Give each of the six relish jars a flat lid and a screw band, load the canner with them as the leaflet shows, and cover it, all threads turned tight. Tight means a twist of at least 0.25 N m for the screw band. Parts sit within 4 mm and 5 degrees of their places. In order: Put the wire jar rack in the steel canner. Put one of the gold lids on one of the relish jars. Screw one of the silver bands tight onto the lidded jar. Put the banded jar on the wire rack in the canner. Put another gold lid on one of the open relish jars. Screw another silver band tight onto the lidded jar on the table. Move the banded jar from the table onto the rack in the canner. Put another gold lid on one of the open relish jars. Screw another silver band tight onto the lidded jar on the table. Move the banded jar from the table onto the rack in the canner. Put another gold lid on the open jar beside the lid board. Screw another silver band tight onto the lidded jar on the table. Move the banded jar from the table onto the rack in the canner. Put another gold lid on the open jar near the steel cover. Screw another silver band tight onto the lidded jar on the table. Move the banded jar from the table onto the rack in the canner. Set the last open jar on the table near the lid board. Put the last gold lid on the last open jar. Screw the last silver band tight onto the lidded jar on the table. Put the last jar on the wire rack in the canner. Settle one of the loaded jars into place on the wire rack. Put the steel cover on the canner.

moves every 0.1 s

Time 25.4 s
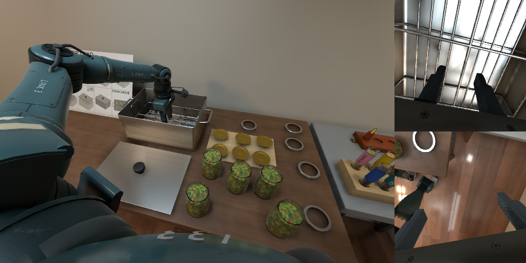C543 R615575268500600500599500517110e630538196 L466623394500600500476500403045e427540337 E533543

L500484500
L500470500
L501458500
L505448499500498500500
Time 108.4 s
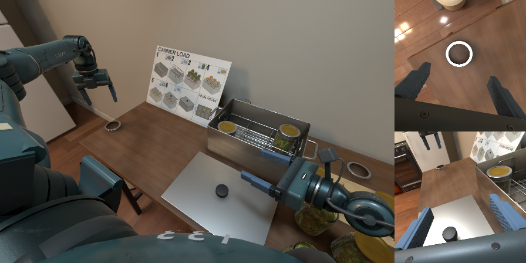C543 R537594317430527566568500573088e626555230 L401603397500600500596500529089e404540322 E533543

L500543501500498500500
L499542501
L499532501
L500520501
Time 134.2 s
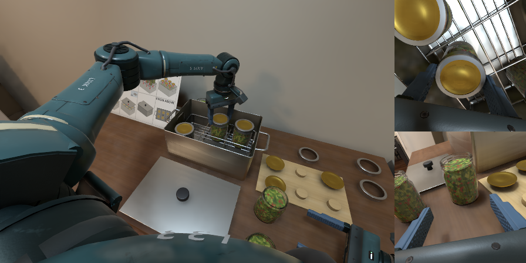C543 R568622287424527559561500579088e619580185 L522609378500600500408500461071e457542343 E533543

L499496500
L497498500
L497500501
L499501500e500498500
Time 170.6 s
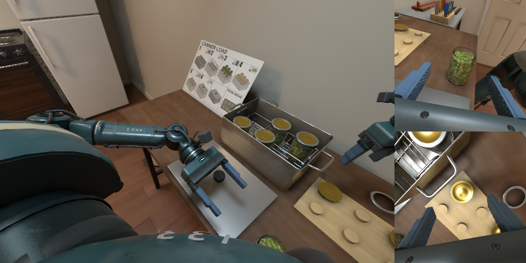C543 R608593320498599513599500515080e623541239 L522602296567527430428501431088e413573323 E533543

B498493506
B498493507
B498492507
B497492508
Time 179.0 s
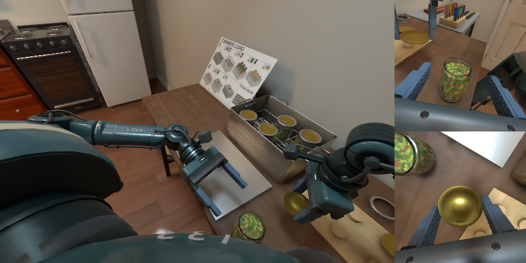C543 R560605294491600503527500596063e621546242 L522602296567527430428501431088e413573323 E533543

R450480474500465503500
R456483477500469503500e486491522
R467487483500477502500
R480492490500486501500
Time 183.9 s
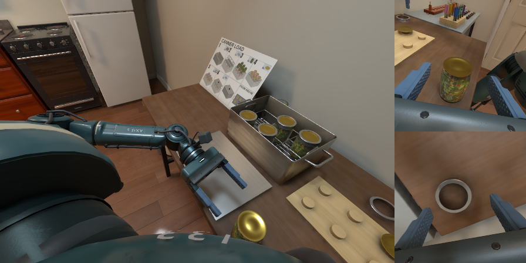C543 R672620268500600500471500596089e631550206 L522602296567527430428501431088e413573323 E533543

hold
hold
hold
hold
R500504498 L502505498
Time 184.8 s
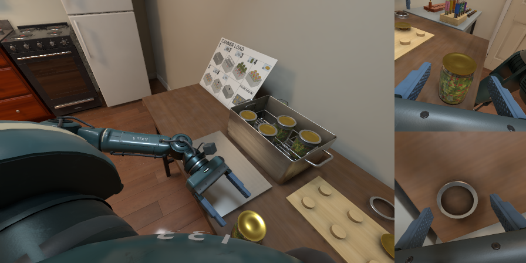C543 R673627265500600500471500596089e630552206 L526610292567527431428501430088e417579323 E533543

R501520498 L518527482500499501500
R501514499 L517523483500499500500
R501508499 L514518485
R500503500 L510512489
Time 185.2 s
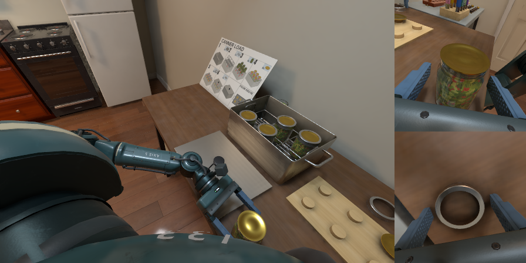C543 R673634265500600500471500596089e630555207 L533620284568527431429500430088e424587322 E533543

L506507493
L503503497
hold
hold
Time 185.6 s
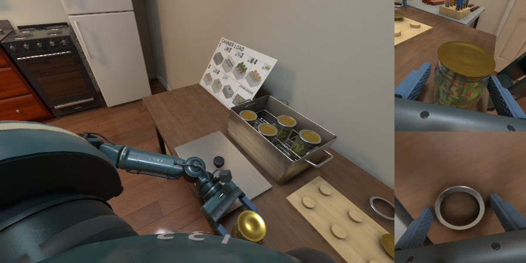C543 R673634265500600500471500596089e630555207 L535622282568527432429500430088e426589321 E533543

R500500500500500500467 L500500501500500500462
hold
L500500500
hold
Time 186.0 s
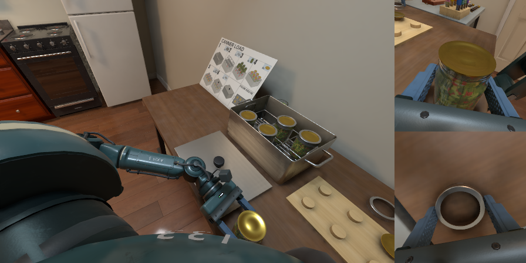C543 R673634265500600500471500596071e630555207 L535622283568527431429500430069e426588321 E533543

hold
hold
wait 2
R499492500
R496483501500498500500
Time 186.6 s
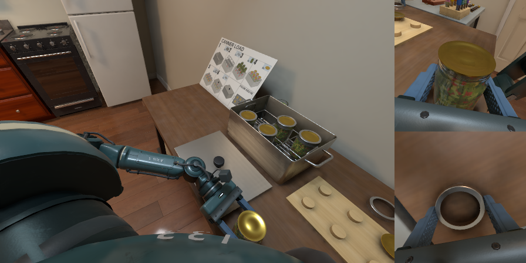C543 R673633265500600500471500596071e630555207 L535622283568527432429500430068e426588321 E533543

R485472502500493500500
R472464504500488500500
R460459506500482500500
R453460508500478501500
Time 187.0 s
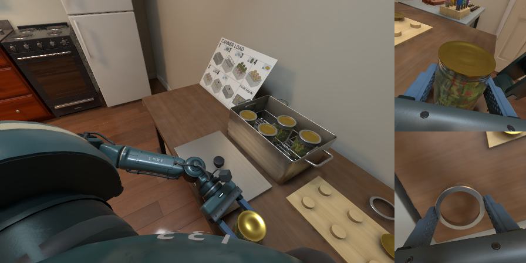C543 R662619267501600501455500589071e631549199 L535622283568527432429500430068e426588321 E533543

R448464509499476501500
R444469509499475501500
R440477510500473500500e500491498 Le500500501
R438485510500471500500e500492503
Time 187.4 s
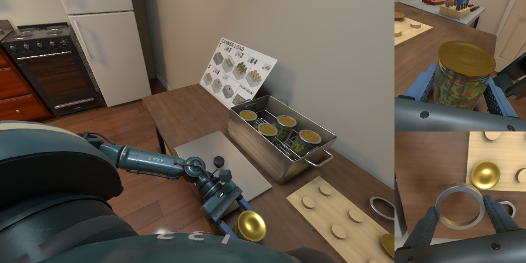C543 R639605270501600500426500567071e630544195 L535622283568527432429500430068e426588321 E533543

R436493510500470501500
R435498510499471501500
R435500511499471501500
R436500511500470501500
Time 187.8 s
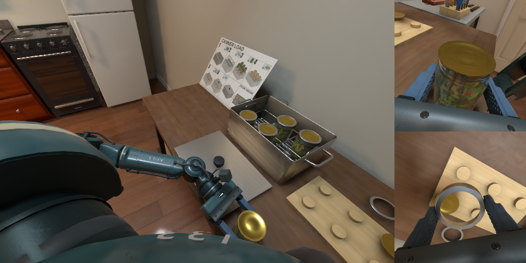C543 R612603275501600500405501530071e631544202 L535622283568527432429500430068e426588321 E533543

R436500510500470501500e500499535
R436501510500471501500e496496541
R436501511500471501500
R437500511500471500500
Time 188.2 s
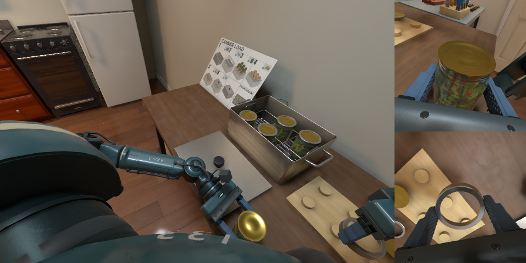C543 R584604279500600500401500486071e630543219 L535622283568527432429500430068e426588321 E533543

R437499511500471500500
R437500510500471501500
R437500510500471501500
R438500510500471501500
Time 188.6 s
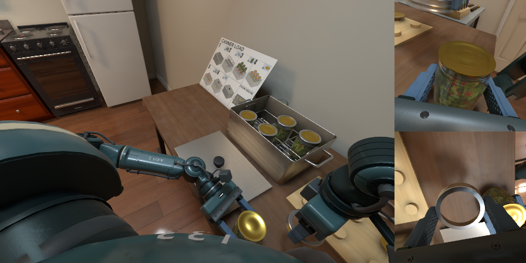C543 R557603283501600500416500445071e620544243 L535622283568527432429500430068e426588321 E533543

R442500510500473501500e464499551
R448500509501476501500e464497542
R462500507501483501500
R476500504500489500500
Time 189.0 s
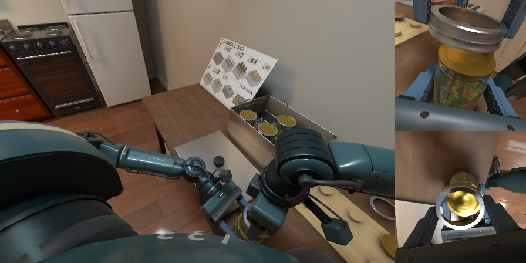C543 R535603287500600500440500420071e606543261 L535621283568527432429500430068e426588321 E533543

R490500502500495500500
R497500501
R500500500
hold
R501501499
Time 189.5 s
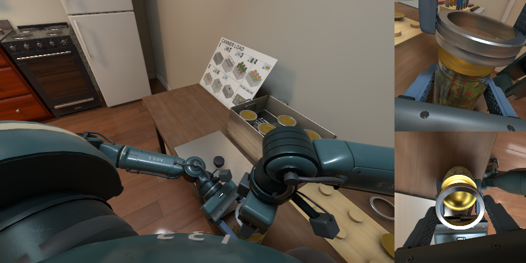C543 R532603287500600500444500417071e603543264 L535622283568527432429500430068e426588321 E533543

R504504497
R506508496
R505510497
R502510498
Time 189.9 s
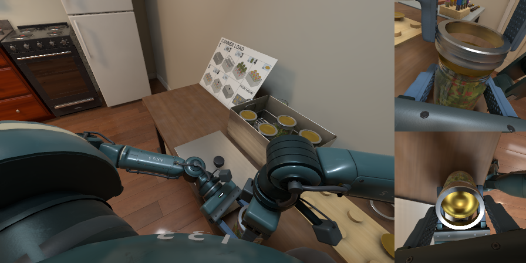C543 R534607286500600500444500417071e605545262 L535622283568527432429500430068e426588321 E533543

hold
R500502500
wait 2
R500501501
R500502501
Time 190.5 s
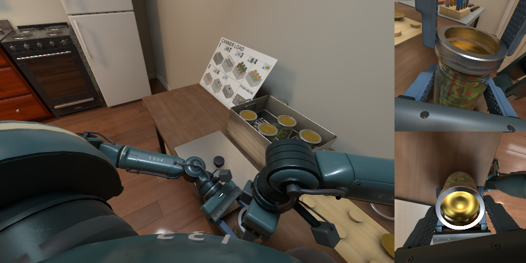C543 R534608286500600500444500417071e605546262 L535622283568527432429500430068e426588321 E533543

R500505500
R500506500
R500504500
hold
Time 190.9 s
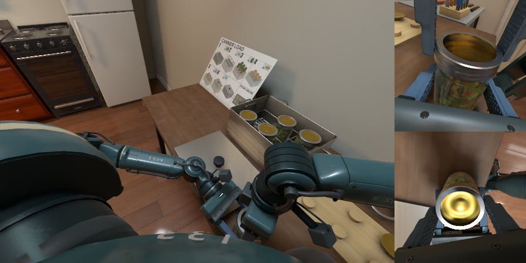C543 R534610286500600500444500417071e605547262 L535622283568527432429500430068e426588321 E533543

hold
R500503500
R500506500500502500500
R500505500500511500500
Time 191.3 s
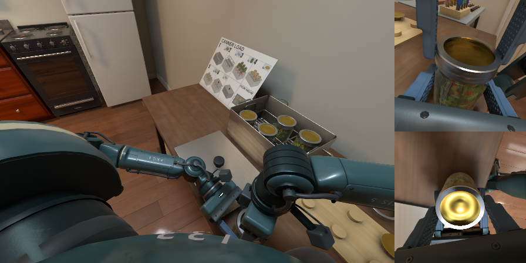C543 R534611286500600500441500419071e605548262 L535622283568527432429500430068e426588322 E533543

R501502501500523500500
R501503501500537500500
R501503501500549500500
R501503501499554499500
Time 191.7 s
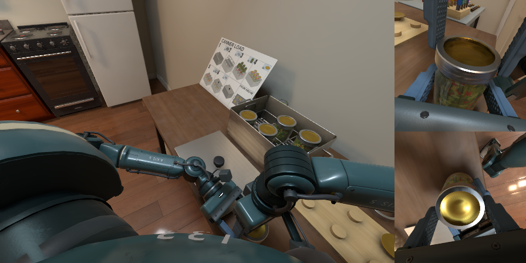C543 R534611286500600500406500465071e605549262 L535622283568527432429500430068e426588322 E533543

R502503501499555499500
R502503501499555499500
R502503500500555499500
R502503500499556499500
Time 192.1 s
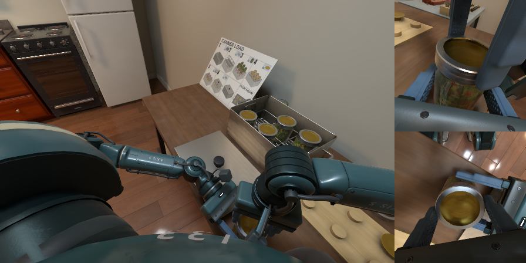C543 R534611286499600500410499543071e606552261 L535622283568527432429500430068e426588322 E533543

R502503500499555499500
R502503500499555499500
R502503500499555498500
R502503499498556498500
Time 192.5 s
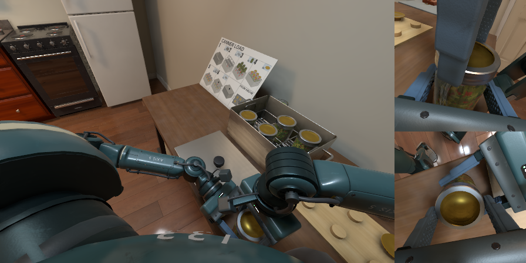C543 R534611286499600501469499595071e606555260 L535622283568527432429500430068e426588322 E533543

R502503499498555499500
R502503499498555499500
R501503499498555499500 L500500499500500500500
R501503499498556499500
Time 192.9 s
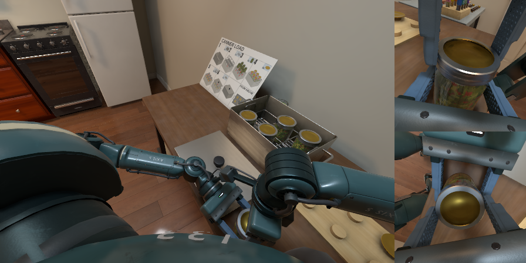C543 R534611286500600501547499588071e605558260 L535622283568527432429500429068e426588322 E533543

R501503499498555500500
R501503499498555500500
R500503499498555500500
R500503499498555500500
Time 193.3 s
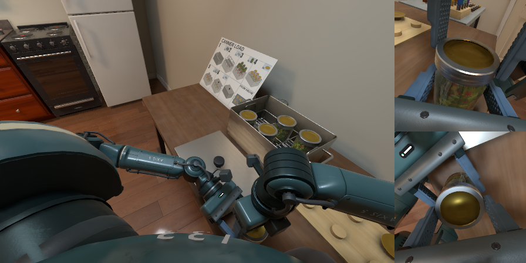C543 R534612286501600501596499527071e605561260 L535622283568527432429500429068e426588322 E533543

R500503499499555500500e499516496
R500502500499556500500
R500502500499556500500
R500502500499555500500e500503499
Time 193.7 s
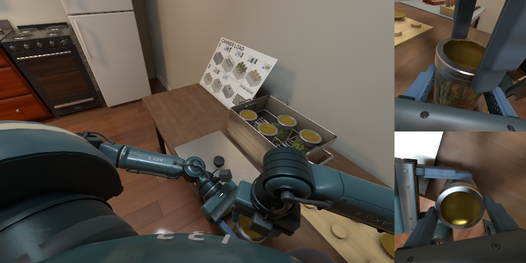C543 R534612286501600500586500449071e603567259 L535621283568527432429500429068e426588322 E533543

R500502500500555500500e503498499
R500502500499555500500
R500502501499553500500
R501502501499544500500
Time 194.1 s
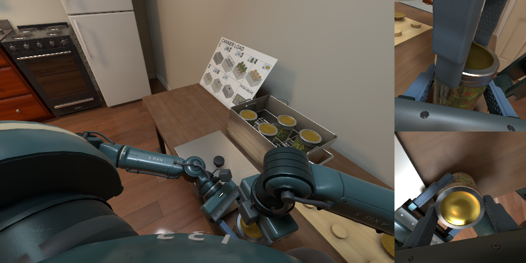C543 R534612286500600500526500403071e603568258 L535621283568527432429500429068e426588322 E533543

R501502500499532500500
R501502500500518500500
hold
hold
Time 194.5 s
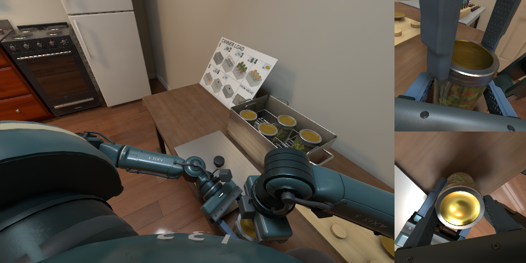C543 R534612286500600501504501400071e603570258 L535621283568527432429500429068e426588322 E533543

hold
R501501500499501500510
R501500500499499500509
R500499500500489500500
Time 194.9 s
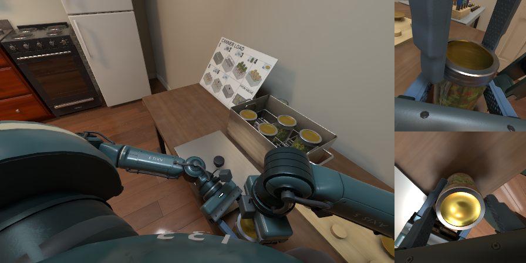C543 R534612286500600500506500400080e603570258 L535621283568527432429500430068e426588322 E533543

R500499500500478500500
R500499500500464500500
R500500500501453501500
R500500499501448501500
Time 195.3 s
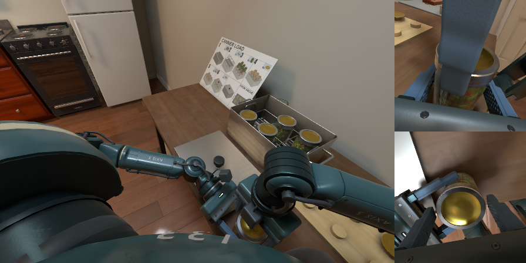C543 R534612286500600500560500420080e604567259 L535621283568527432429500430068e426588322 E533543

R501500499500447500500
R500500500500447500500
R500500500501447501500
R500500500501447501500
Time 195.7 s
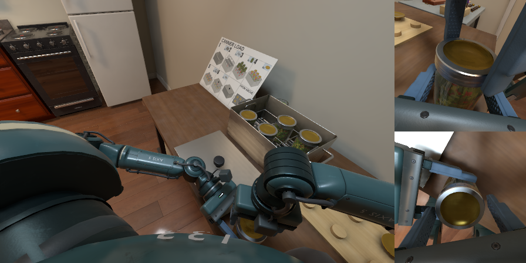C543 R534612286500600500599500486080e605563259 L535621283568527432429500430068e426588322 E533543

R501500499500447501500
R501500500500447501500
R501499500501447501500
R500500500501447500500e502488502
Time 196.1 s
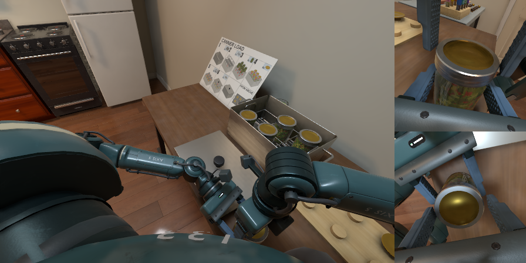C543 R534612285500600500580500560080e605559260 L535621283568527432429500430068e426588322 E533543

R500500500501449500500
R500500501500458500500
R501500500500470501494
R500500500500484501500
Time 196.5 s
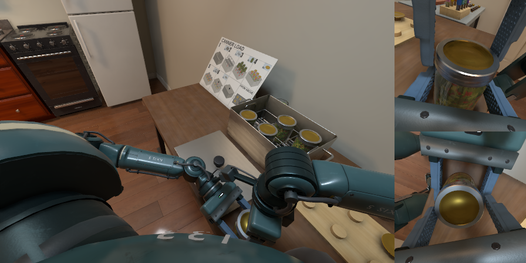C543 R534612286500600500536500593074e606555260 L535621283568527432429500430068e426588322 E533543

R500500500500495500494
hold
R500500500500501500494 L500500500
hold
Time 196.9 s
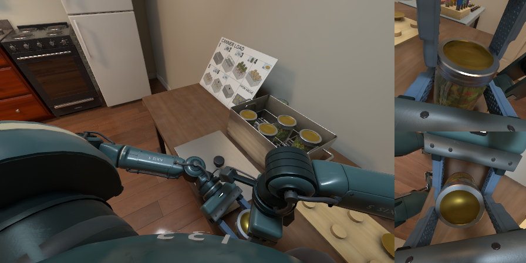C543 R534612285500600500535500594071e606555260 L535621283568527432429500430068e426588322 E533543

R500500500500502500494
R500500500500512500500
R500500500500524499500
R500500500500539499500
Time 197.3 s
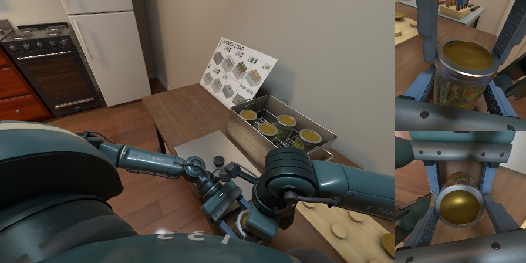C543 R534612285500600500557500582071e605556260 L535621283568527432429500430068e426588322 E533543

R500500500500550499500
R500500500500555499500
R500500501500556499500
R500500501500556499500
